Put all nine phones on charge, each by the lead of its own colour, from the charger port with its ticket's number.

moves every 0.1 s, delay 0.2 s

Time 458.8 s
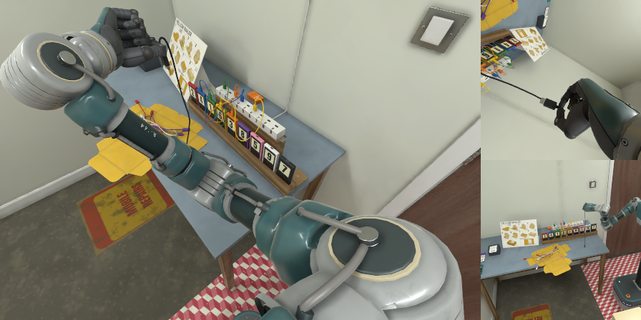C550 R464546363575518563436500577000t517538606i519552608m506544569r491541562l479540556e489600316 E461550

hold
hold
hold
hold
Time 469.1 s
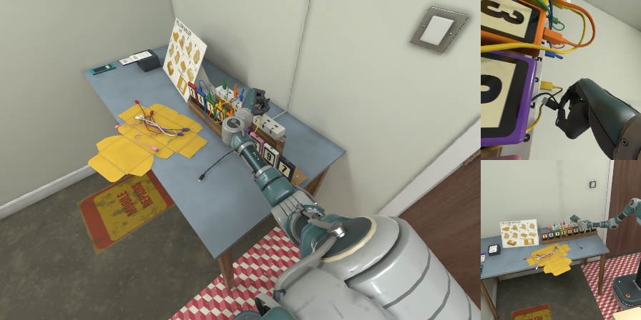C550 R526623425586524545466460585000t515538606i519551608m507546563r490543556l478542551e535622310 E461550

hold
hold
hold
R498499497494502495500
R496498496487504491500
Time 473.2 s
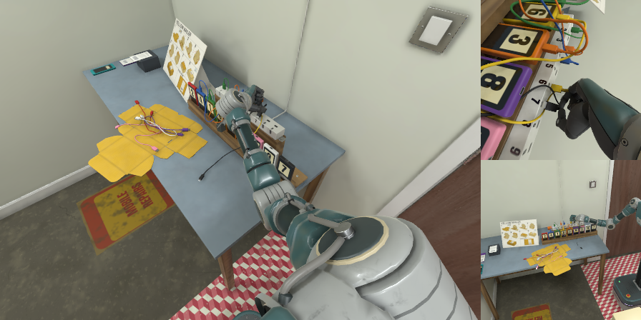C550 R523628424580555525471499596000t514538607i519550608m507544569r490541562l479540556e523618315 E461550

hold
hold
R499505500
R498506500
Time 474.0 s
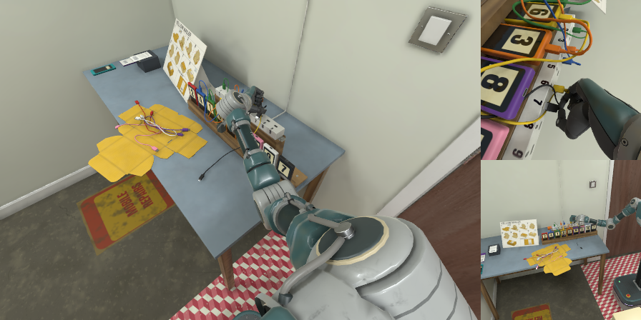C550 R523629425580555525471500596000t514537607i519550608m507544569r490541562l479540556e523618316 E461550

hold
hold
hold
R499509499
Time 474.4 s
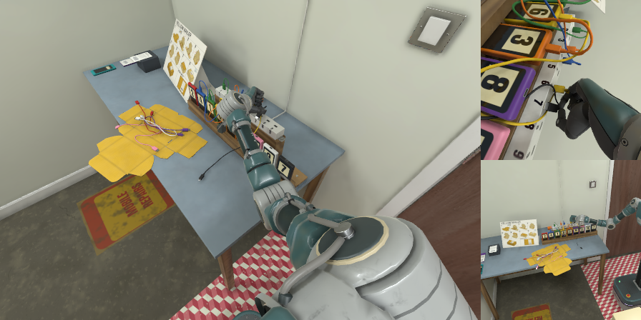C550 R523630425579556525471498596000t514537607i519550608m507544569r490541562l479540556e523618316 E461550

R499508499496500497500
R499509499
R499511499
R499513498
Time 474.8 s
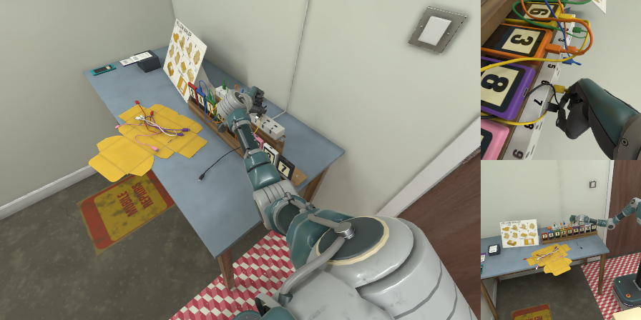C550 R524629425579556524471500596000t514537607i519550608m507544569r490541562l479540556e523618316 E461550

R499514498497500498500
R499514499
hold
hold
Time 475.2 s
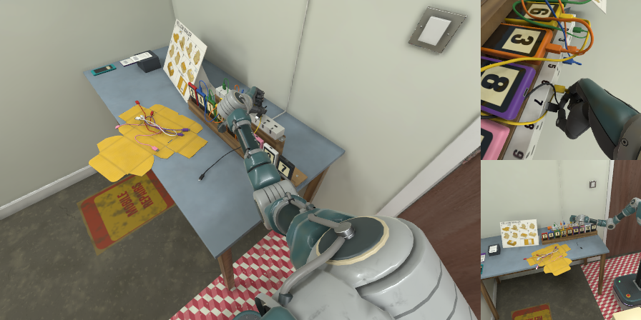C550 R524630426579556525471499596000t514537607i519550608m507544569r490541562l479540556e523618316 E461550

hold
hold
hold
hold
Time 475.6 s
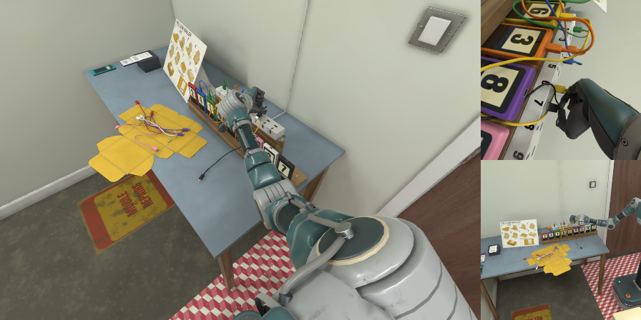C550 R524630426579556524471499596000t514537607i519550608m507544569r490541562l479540556e523618316 E461550

R498512497
hold
hold
R500503496499500498500
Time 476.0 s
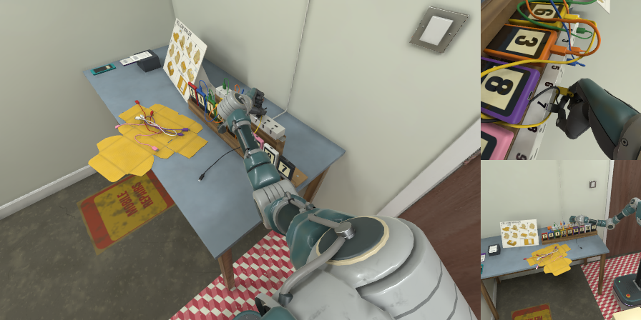C550 R524632425580556524471501596000t514538607i519550608m507544569r490541562l479540556e523618315 E461550

R501501496
R502502496500500499500
R502504497
R502506497
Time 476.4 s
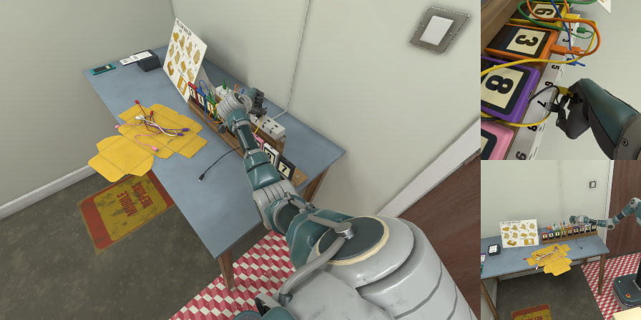C550 R524631424580555523471502596000t514538607i519550608m507544569r490541562l479540556e523618315 E461550

R502507497
hold
R501507497
hold
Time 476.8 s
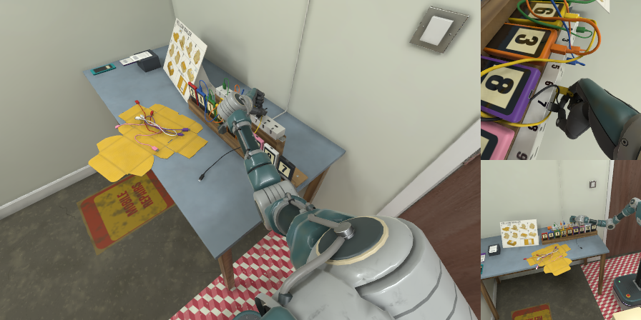C550 R524632425580556524471501596000t514538606i519550608m507544569r490541562l479540556e524618315 E461550

hold
R501498496501499493500
R501490495504499488500
R501485495508499484500
R501483494510499482500
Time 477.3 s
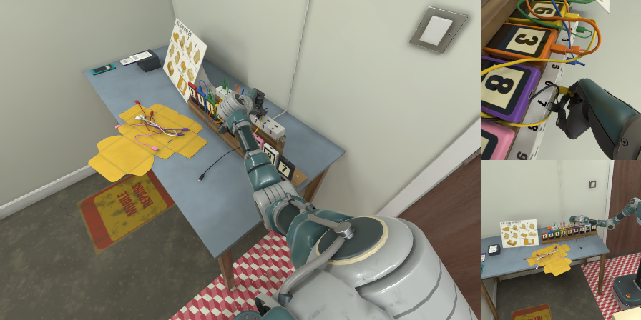C550 R524631424581554524471501596000t514538606i519550608m507544569r490541562l479540556e524618315 E461550

R500485495510498482500m500500501r500500501
R500488496509499484500
R500491498507499487500m499500500r500500499
R501493498505499490500m500500499l500500499
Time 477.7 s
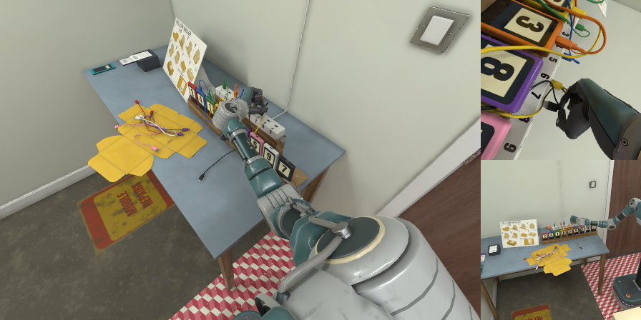C550 R525624423591527531469495595000t514538607i519550608m507544570r490541562l479540556e528620312 E461550

R501496498503500494500
Rm500500499
R500499498501500500500
hold
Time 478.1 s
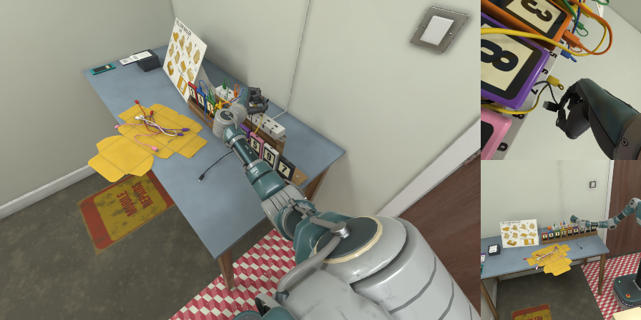C550 R525621423594514533468493594000t514538607i519550608m507544569r490541561l479540555e529620312 E461550

hold
R502499500504502503500
R504499501508504507500
R504499502511505508500
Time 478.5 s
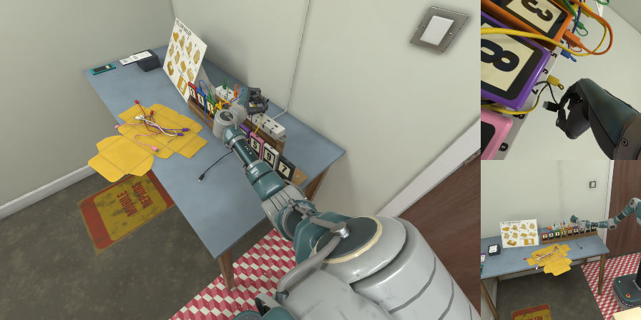C550 R525621422593514533468493594000t514538607i519550608m506544569r490541561l478540555e529620312 E461550

R504499502511505508500
R503500501509504507500
R503501500507503505500
hold
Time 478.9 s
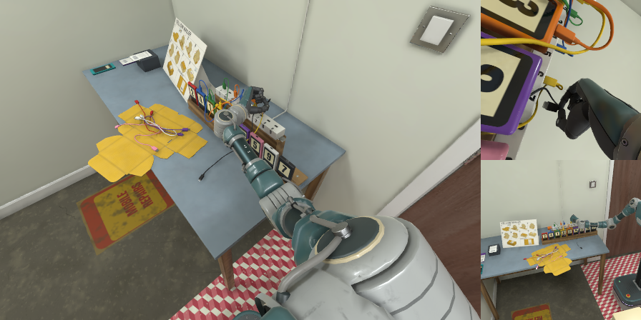C550 R527622424594520529476475594000t514538607i519550608m506544569r490541561l478540555e527619314 E461550

hold
hold
R502499498501500501500
R503500499
R504500499
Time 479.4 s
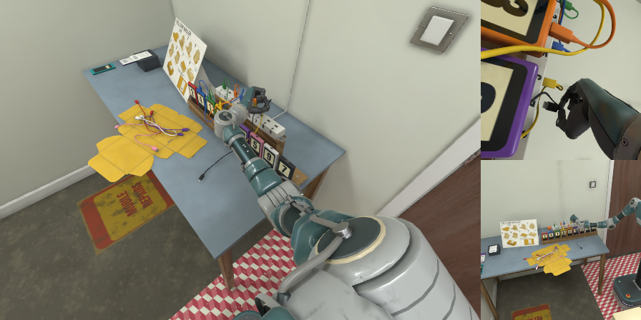C550 R528622424593522528479470593000t514538607i519550608m506544569r490541561l478540555e527619314 E461550

R503500499501499500500
R502500498
R500502498
R499503498
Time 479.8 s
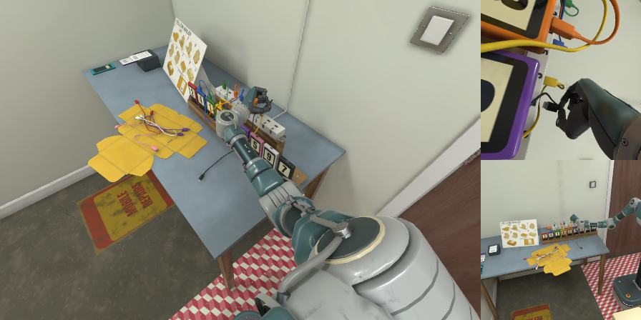C550 R529623424593522529478469593000t514538607i519550608m506544569r490541561l478540555e529619313 E461550

R499503498
R497500497
R494498496
R492497496
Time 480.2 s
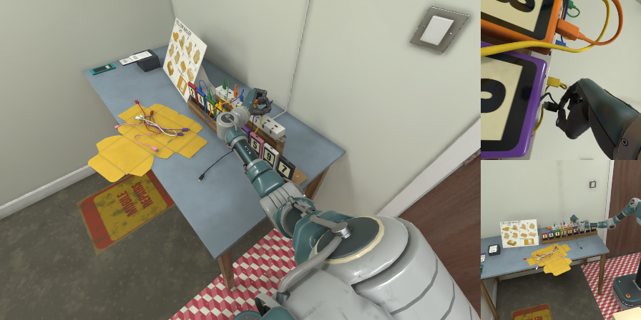C550 R529624424593522529478469592000t514538607i519550608m506544569r490541561l478540555e528619313 E461550

R492497496500500501500
R494499496499500505500
R495500496498500508500
R497501497499500507500
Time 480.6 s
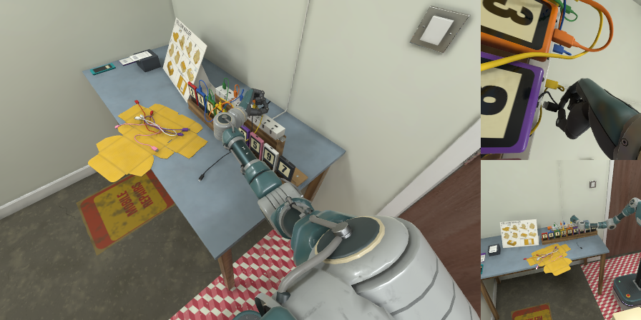C550 R526624423593523529479469593000t514538607i519550608m506544569r490541561l478540555e527620313 E461550

hold
R499499498
hold
R500499498497500499500
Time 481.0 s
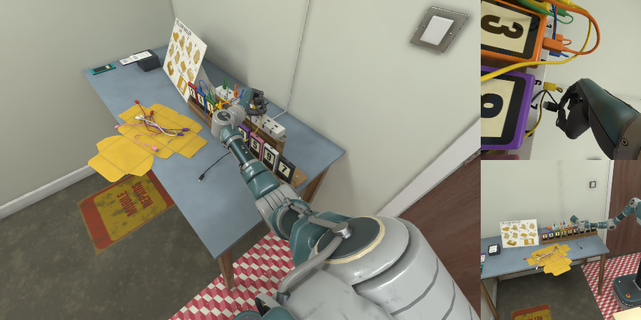C550 R525624423591531529481468593000t514538607i519550608m506544569r490541561l478540555e526620312 E461550

R500499500483501496500
R499500501472501493500
R498503501477500494500
R500506499
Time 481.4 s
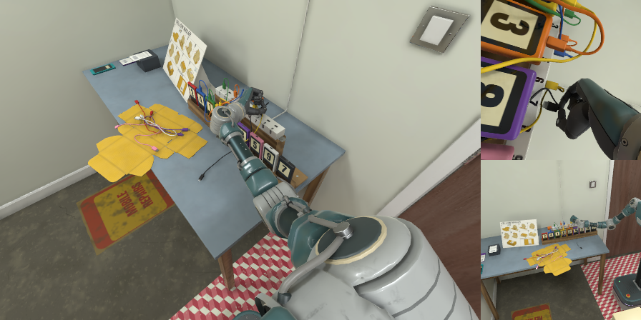C550 R524625423593531521481490598000t514538607i519550608m506544569r490541561l478540555e522617315 E461550

R501507498
R501506498
hold
hold
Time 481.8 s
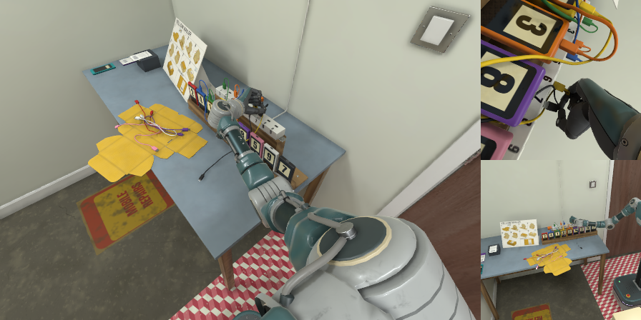C550 R525627423593531519481499598000t514538607i519550608m506544569r490541561l478540555e521616316 E461550

hold
R501497499506499500500
R503493500512499499500m500500501r500500501l500500501
R505492500515499499500
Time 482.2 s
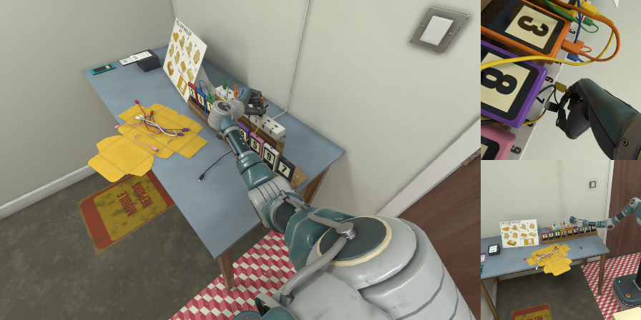C550 R525627423593531520480496598000t514538607i519550608m506544569r490541561l478540555e522617315 E461550

R505492500516499499500
R504495499515499499500
R503496499512499499500m500500499r500500499l501500499
R502497499
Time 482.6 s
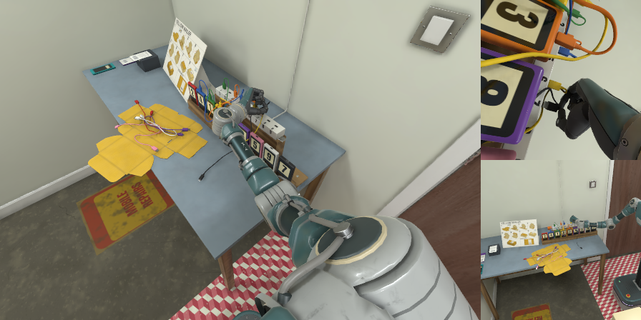C550 R527625424593524527479475594000t514538607i519550608m507544569r490541562l478540556e526619314 E461550

hold
hold
hold
R502499499501501499500
R503500499
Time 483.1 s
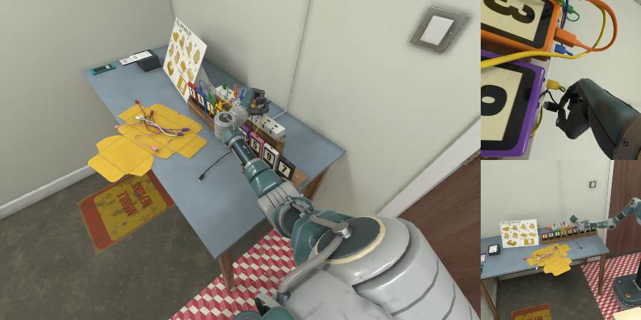C550 R527624424593522529478470593000t514538607i519550608m507544568r490541561l479540555e527619313 E461550

R504500499
R504500498
R503500498501500499500
R500502498
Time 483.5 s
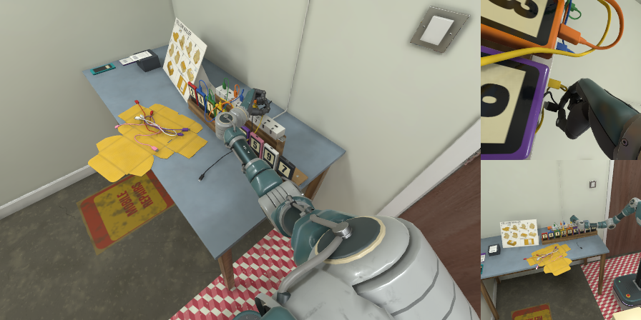C550 R529624424593521529478470593000t514538607i519550608m507544568r490541561l479540555e528619314 E461550

R499503498
R498503498
R496502497
R493500496
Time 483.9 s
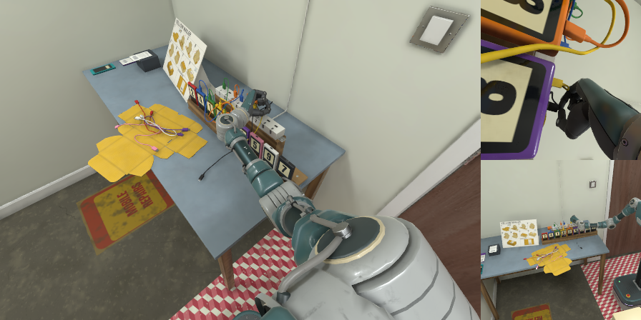C550 R529625424594520529478469593000t514538607i519550608m507544568r490541561l479540555e528619314 E461550

R491499496
R492499495499500501500m500500501
R493500495499500505500r500500501l500500501
R494501496498500508500
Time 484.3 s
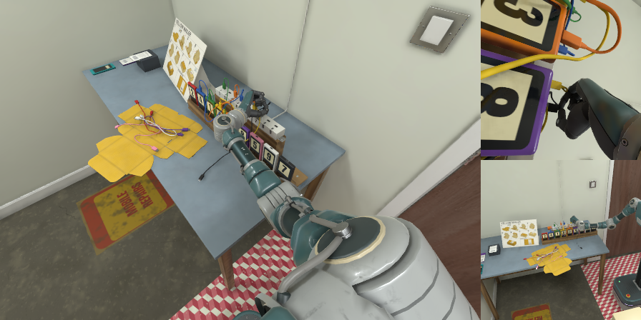C550 R526625423593521529478470593000t514538607i519550608m507544569r490541561l479540555e526619313 E461550

R496501497499500507500
Rm500500501
hold
hold
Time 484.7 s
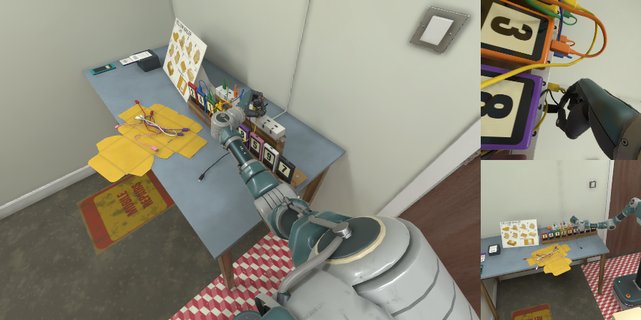C550 R524626423591529528481470593000t514538607i519550608m507543569r490541562l479540556e525620313 E461550

Rm500500499r500500499
R500498499500500499500l500500499
R503495500500500497500
R505492502501500494500
R507492502501500493500
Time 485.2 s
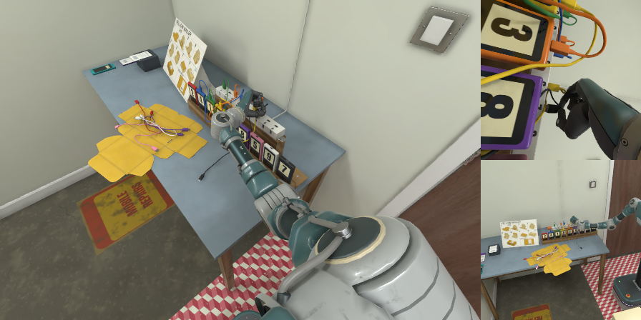C550 R524626423591529528481470593000t514538607i519550608m507543569r490541561l479540556e525620313 E461550

R506493502501500494500
hold
hold
hold
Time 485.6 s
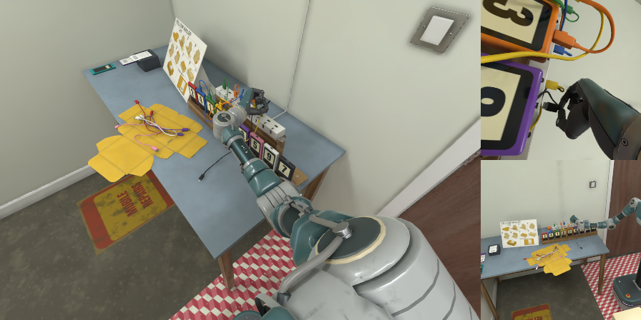C550 R527623424594521528478471593000t514538607i519550608m507543569r490541561l478540555e527619314 E461550

R498491496485494499500
R496482495470486499500e508503497
R492475492473480504500m500500499
R490475490485479511500
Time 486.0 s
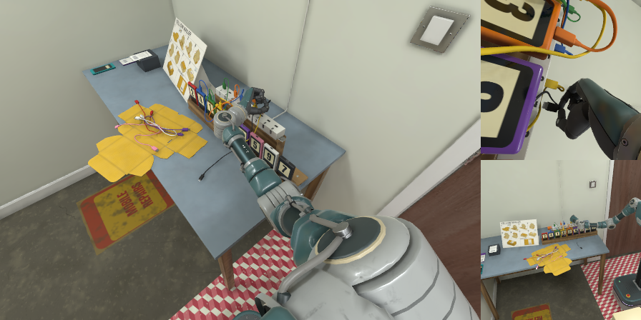C550 R527621423592524530473484595000t514538607i519550608m507543569r490541561l478540555e529620312 E461550

R489479489490481515500
R489483491491482515500m500500501l501500501
R490488492492485512500r500500501
R493491493493488509500
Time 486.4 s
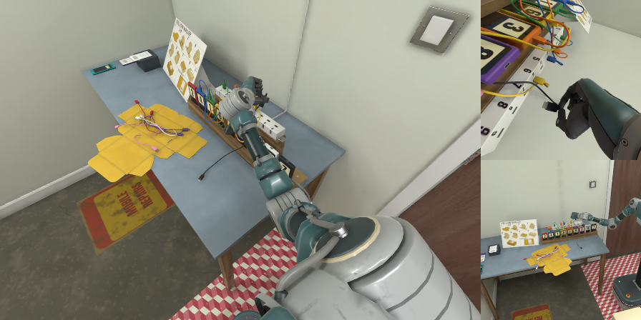C550 R522613421576546547447500585000t514538607i519550608m507543568r490541561l478540555e533621311 E461550

R496494495496493505500m500500501
hold
R499500499500499501500
Rm500501499r500500499l500500499
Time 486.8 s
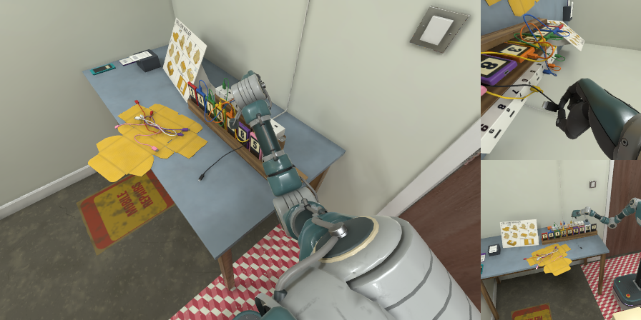C550 R519611419563557553435500576000t514538607i519550608m507543569r490541562l479540556e536621312 E461550

R500499498
R500497498
R500488498
R499477498
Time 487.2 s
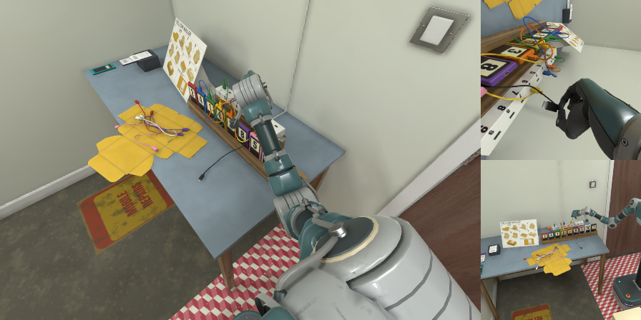C550 R519611419562557553435500576000t514538607i519550608m507544569r490541561l479540555e536621312 E461550

R495465496499498500500
R488461493498496501500
R477484486495493506500
R467516481490491511500
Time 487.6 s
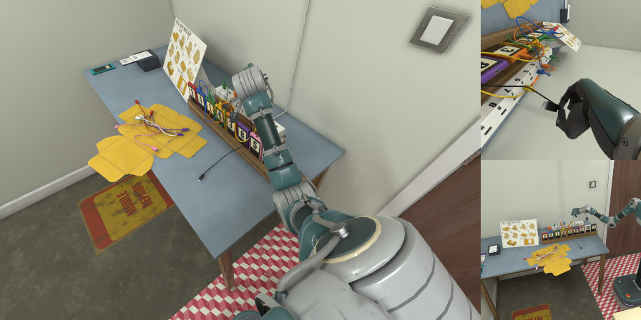C550 R517600419561558554434500575000t514538607i519550608m507544568r490541561l479540555e534616317 E461550

R461534478486491514500
R459535479483492516500
R460536479482494517500
R462538480481495516500
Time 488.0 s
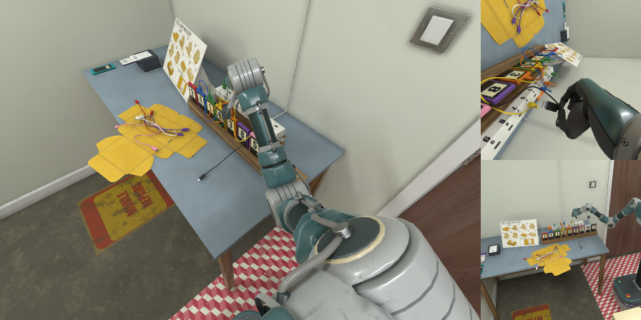C550 R505605412547571552426500567000t514538607i519550608m507544568r490541561l479540555e530618315 E461550

R464541481481496515500
R465543483481497515500
R466546483482498515500
R467548484483498514500e493503494
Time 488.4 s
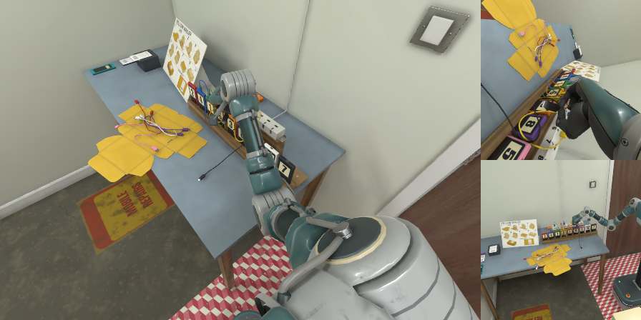C550 R487625403523593529421500561000t514538607i519550608m507544568r490541561l479540555e520621310 E461550

R468549484484498513500e499502496
R469550483484498512500e503501499
R469550481484499512500e500501500
R470548480484499512500e500499502
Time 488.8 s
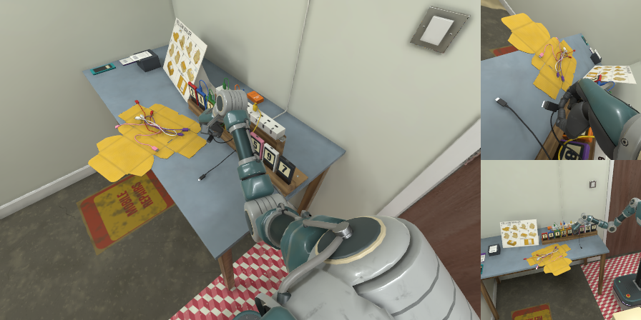C550 R472646396504600505419500558000t514537607i519550608m507544568r490541561l479540555e518622308 E461550

R471543478484499512500e497498501
R473538477486499511500t503507497e499498502
R476531476490500508500i501494496e500501499
R481525477495500504500t503508496m500500499r499501499l500501499e504504496
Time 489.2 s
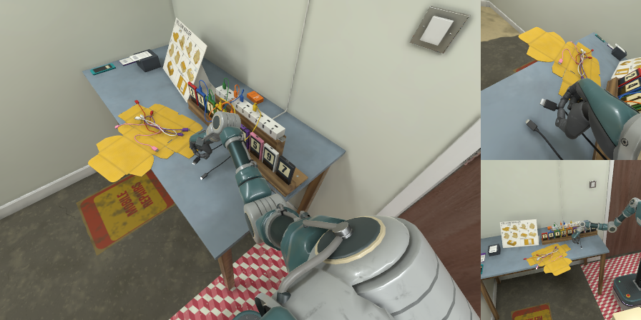C550 R459665386487597481418501557000t515537607i519550608m507544568r490541561l479540555e517622308 E461550

R485518480t503509495i501493495m500500497r499501498l500501498e503505493
R489513484i502493495m500500498e503504495
R493507489t503506497i500496497m499500500r500499500l501500500e502502497
Rt502498500i498505499m499499505r500500502l500500502e501500500
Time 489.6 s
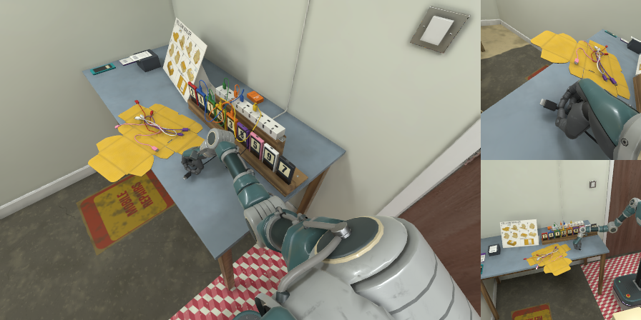C550 R452675378483595474418500557000t516538607i522550608m507544567r490542560l478541554e519624305 E461550

Rt503493500i499513500m500500503r500497504l501497504
Rt502491500i498514500m500498504r500498504l500499505
Rt500492500m500499504r500499503
Rt500497500i499503500m500500504r500500502l500500502
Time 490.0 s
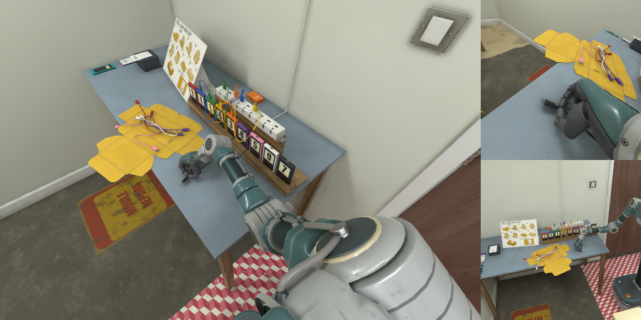C550 R450676376482595475418500557002t518534606i519559607m506544570r490540562l479539557e519624305 E461550

hold
Rr500501501
R500500499r500501501
hold
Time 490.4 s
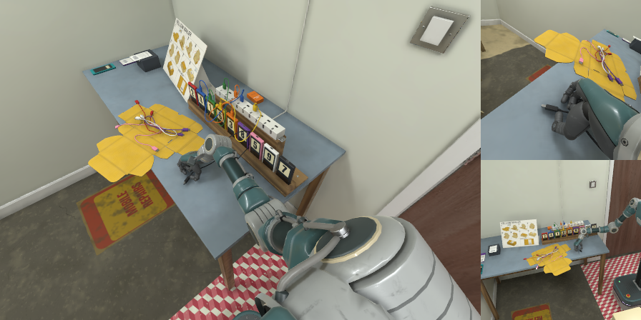C550 R450676376482595475418500557010t518529606i518565608m506543574r490539565l478539559e519624305 E461550

hold
hold
R500488499
R500477499
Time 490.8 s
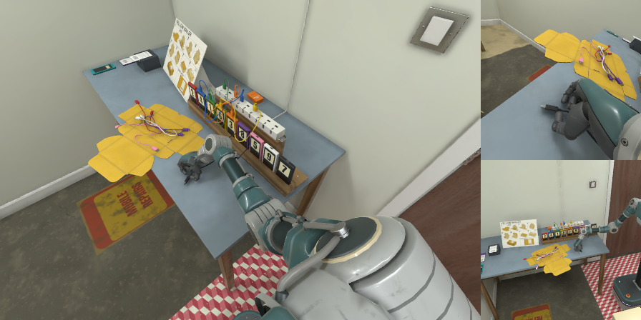C550 R450677376482595475418500557010t518529606i518565608m506543574r490540566l478539560e519624305 E461550

R502466502501498499500
R504463505502496498500t500502500i500498500
R509470516505491497500t500504499i500497499
R513483523507487496500t500501500i500499500
